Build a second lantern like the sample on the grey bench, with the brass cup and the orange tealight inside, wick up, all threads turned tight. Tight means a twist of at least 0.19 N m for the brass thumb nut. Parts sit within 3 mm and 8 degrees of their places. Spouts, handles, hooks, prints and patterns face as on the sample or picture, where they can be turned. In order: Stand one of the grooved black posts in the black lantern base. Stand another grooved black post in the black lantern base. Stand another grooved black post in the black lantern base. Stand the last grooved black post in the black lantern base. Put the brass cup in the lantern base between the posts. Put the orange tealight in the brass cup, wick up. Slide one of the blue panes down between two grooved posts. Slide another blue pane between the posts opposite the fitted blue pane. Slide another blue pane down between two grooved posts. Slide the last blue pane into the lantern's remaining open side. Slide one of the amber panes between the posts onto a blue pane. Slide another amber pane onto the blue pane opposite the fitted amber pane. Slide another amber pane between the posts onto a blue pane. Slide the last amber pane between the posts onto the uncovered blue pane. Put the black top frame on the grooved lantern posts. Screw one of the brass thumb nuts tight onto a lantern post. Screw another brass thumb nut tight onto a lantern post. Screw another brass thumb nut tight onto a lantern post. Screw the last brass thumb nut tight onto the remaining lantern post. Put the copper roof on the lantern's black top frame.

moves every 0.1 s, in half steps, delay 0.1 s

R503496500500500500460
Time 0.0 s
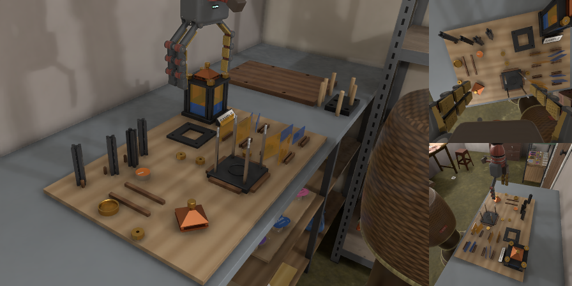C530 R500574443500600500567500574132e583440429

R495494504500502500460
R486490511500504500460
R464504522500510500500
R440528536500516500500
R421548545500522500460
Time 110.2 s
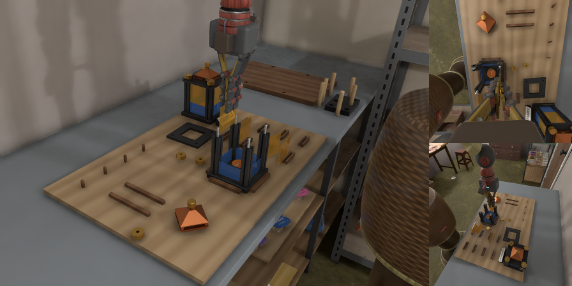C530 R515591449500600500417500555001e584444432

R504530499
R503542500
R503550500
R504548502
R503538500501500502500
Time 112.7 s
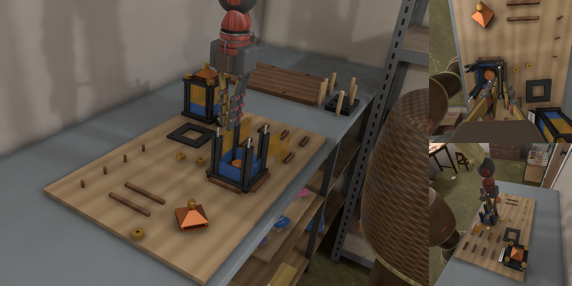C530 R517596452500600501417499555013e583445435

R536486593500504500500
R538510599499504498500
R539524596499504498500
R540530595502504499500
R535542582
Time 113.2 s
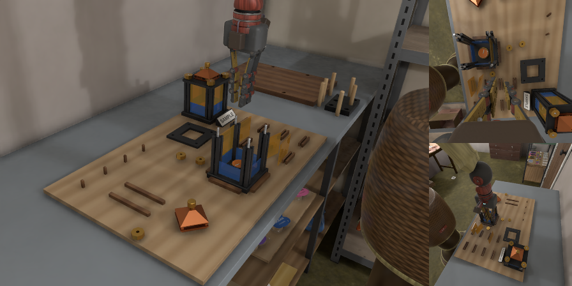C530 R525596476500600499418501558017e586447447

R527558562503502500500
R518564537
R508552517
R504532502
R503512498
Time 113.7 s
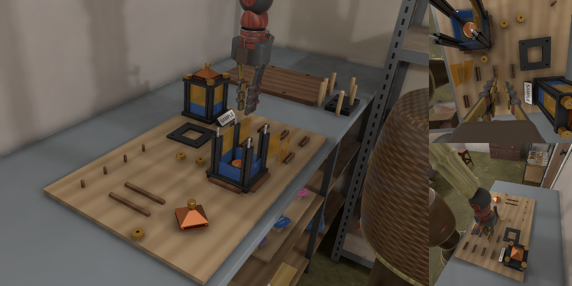C530 R530610487500600500419500559017e581455455

hold
hold
hold
R501508502
R501518502500498500500
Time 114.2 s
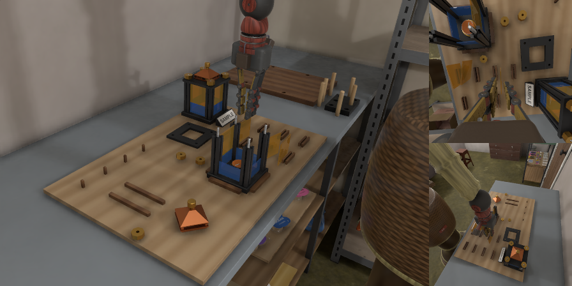C530 R530611487500600501419500559017e580455455

R503526500
R503526500
R504524499
R504518499
R503508500
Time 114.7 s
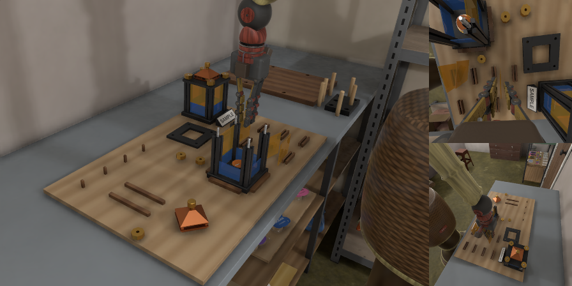C530 R530618487500600500418500558017e577460457

hold
hold
R504496499500500500483
hold
hold
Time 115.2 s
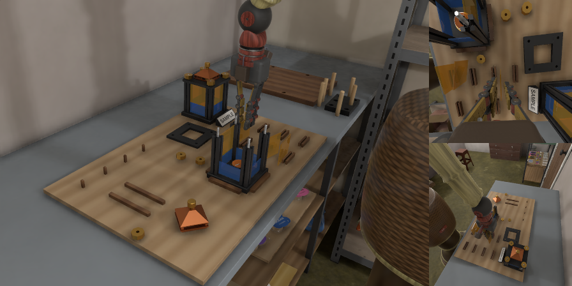C530 R530619487500600501418500558017e577460458

hold
hold
hold
hold
hold
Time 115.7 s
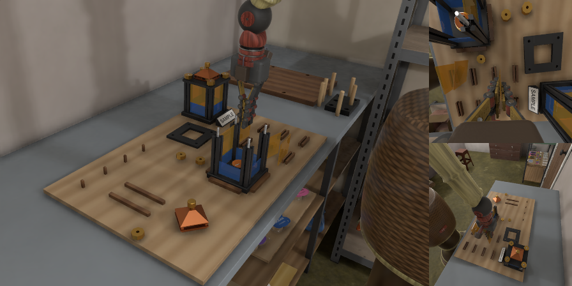C530 R530619487500600501418500558002e577460458

hold
hold
R502494499
R502478499
R503456500
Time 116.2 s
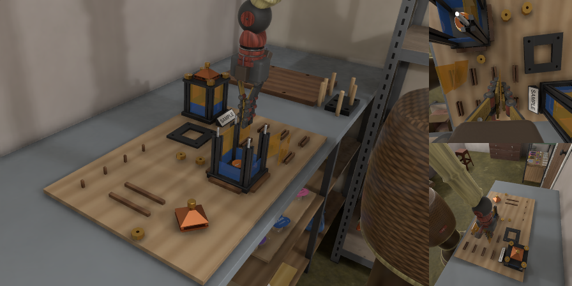C530 R530618487500600500418500558001e577459457

R502428499
R502408493
R503396478
R504398459
R504414434499498498500
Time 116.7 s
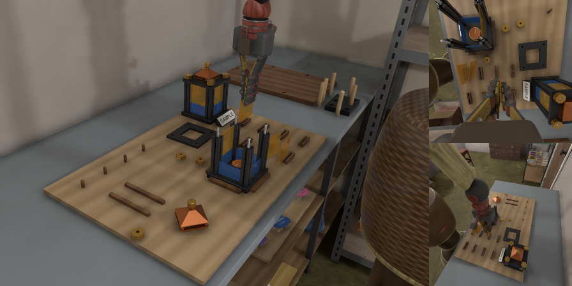C530 R530596483500600501419499558001e589446448

R505432415
R507454401497496500500
R507466394
R507474391
R507476391497498500500
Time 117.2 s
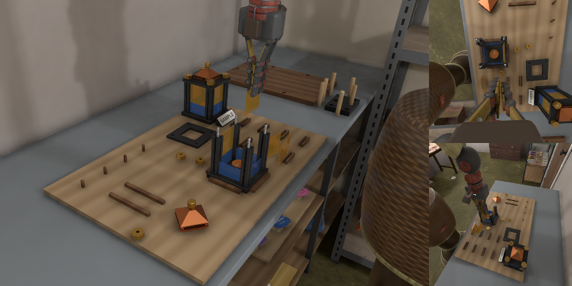C530 R531584458500600501417499556001e598437434

R508478396497496500500
R508482406
R506498435
R503512465
R503514488
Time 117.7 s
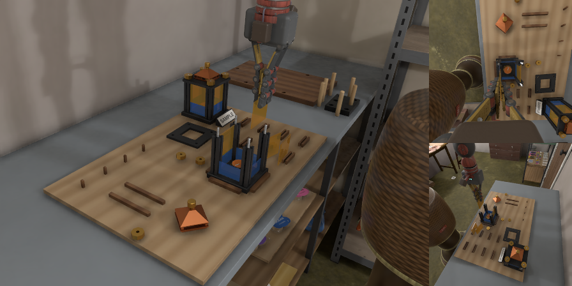C530 R532582438500600501416500555001e600435426

R502504496
hold
hold
hold
hold
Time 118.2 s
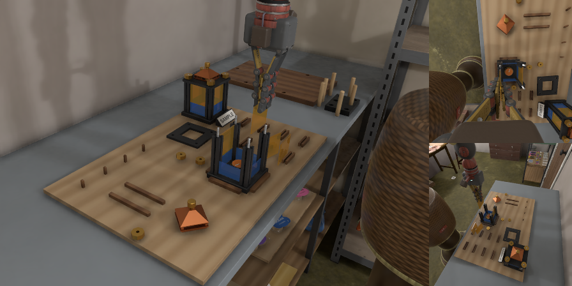C530 R532583438500600500416500555001e600435426

R503510500
R504522502
R504528502
R503522500501500502500
R503518500
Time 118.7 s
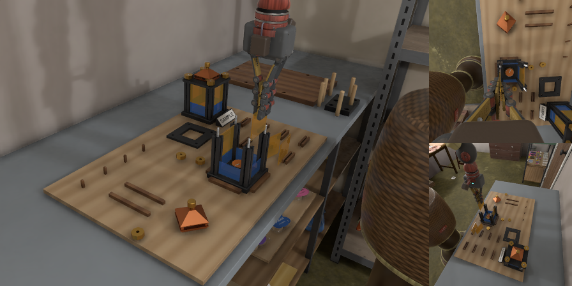C530 R532589438500600500416500555001e597438427

R504516499
R504524499
R503532500
R503544500
R503548500
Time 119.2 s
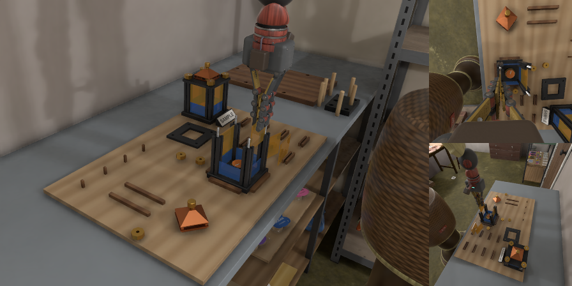C530 R532597438500600500416500555001e591441428

R506546501
R503536500
R503524500
R504516499
R504508499
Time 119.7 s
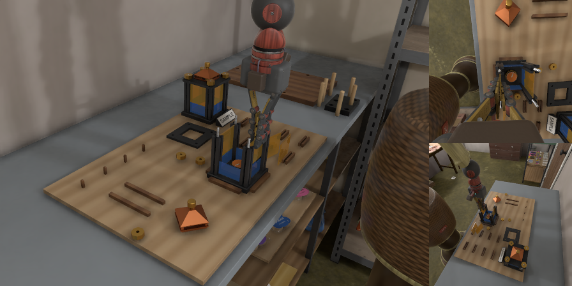C530 R532606438500600500416500555001e585447429

hold
R503496500
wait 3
R503496500500500500510
R503496500500500500507
hold
hold
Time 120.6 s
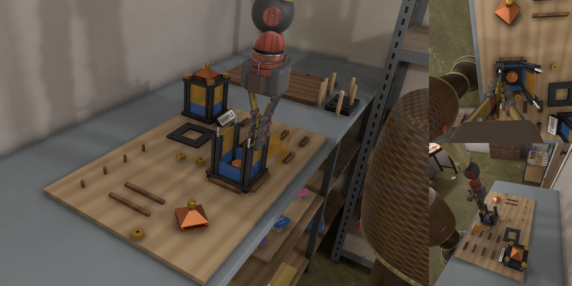C530 R532607438500600500416500555005e584447429

hold
hold
R503486500
R503466500
R507440510500502500504
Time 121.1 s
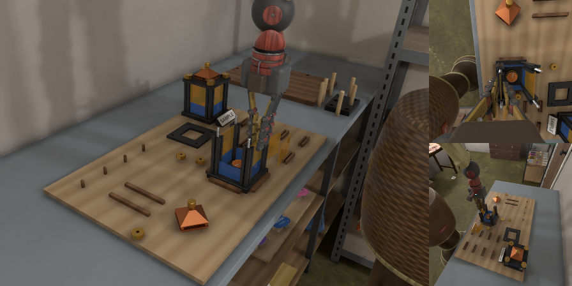C530 R532604438500600500416500555013e586445428

R516420528500504500500
R529426554500512500500
R541454580500522500500
R549494596499530498500
R547526597500534497500
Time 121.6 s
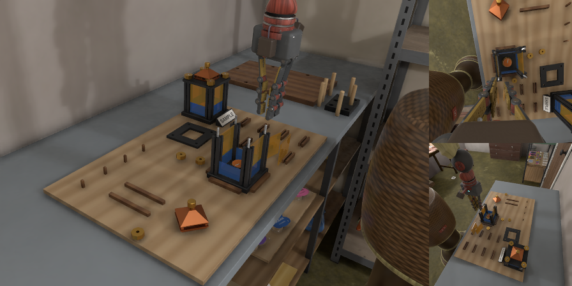C530 R540591453499600500425500566017e599438433

R542556581502528499500
R530578555
R520582530
R510564513
R505538504
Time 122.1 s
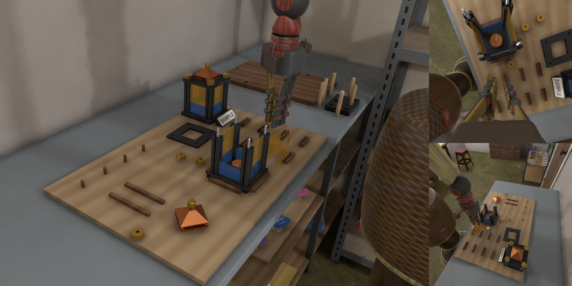C530 R545608466500600500433500575017e590447444

R504516499
hold
hold
R503496500
R503502500
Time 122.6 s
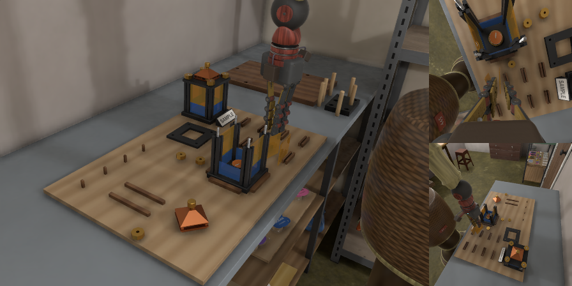C530 R546611466500600500433500575017e589448444

R503512500
R503522500500498500500
R503526500
R502526499
R504522499
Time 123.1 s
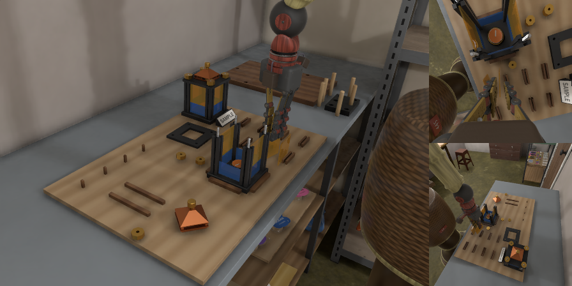C530 R546616466500600500433500574017e585452446

R504514499
hold
hold
hold
R503496500500500500483
hold
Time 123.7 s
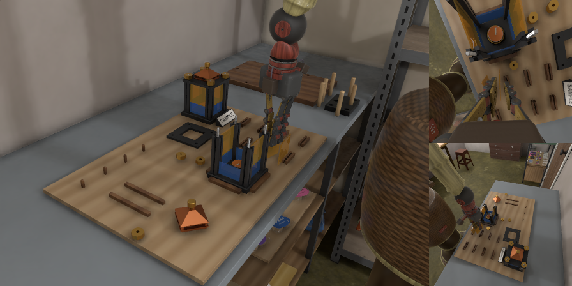C530 R546619466500600500433500574017e584454447

hold
hold
hold
hold
hold
hold
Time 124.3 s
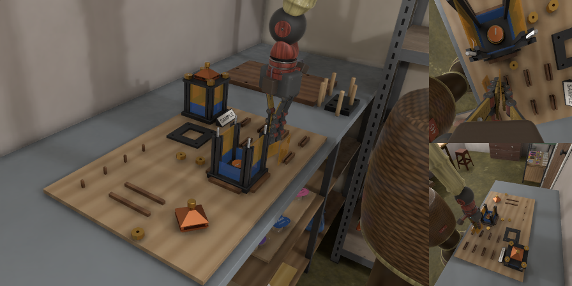C530 R546619466500600500433500574002e584454447

hold
hold
hold
hold
R502486499500502500500
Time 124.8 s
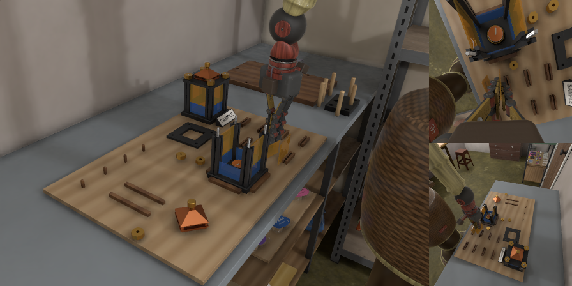C530 R546619466500600500433500574001e584454447

R502468499500504500500
R500442500500512500500
R502418499500524500500
R496402495500534500500
R490398487500538500500
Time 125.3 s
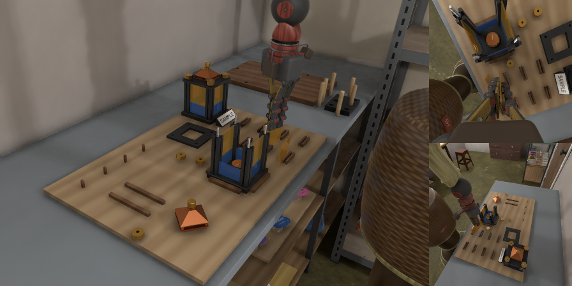C530 R545603465500600501445499583001e593444441

R481404479499540498500
R474410469499540498500
R465416461497540500500
R458418452498540501500
R453424445498540501500
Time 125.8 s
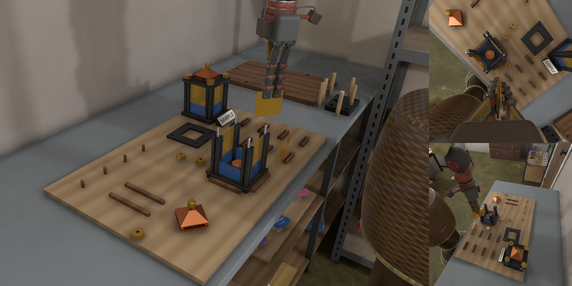C530 R538581457500600501477499597001e604434432

R448428439500540500500
R447434440499540498500
R448442442497540500500
R454460447497540500500
R460478455498542501500
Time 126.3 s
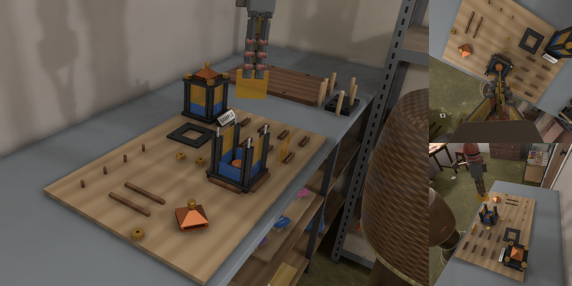C530 R524566442501600501512499599001e604431426

R469504463498542501500
R478526471498540501500
R487548480498538501500
R494568489500536503500
R499568496501530502500
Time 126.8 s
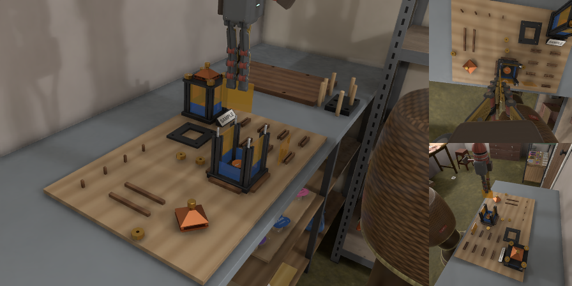C530 R518575435501600500546499589001e595436425

R502554499501522502500
R503530500500512503500
R506512501
hold
hold
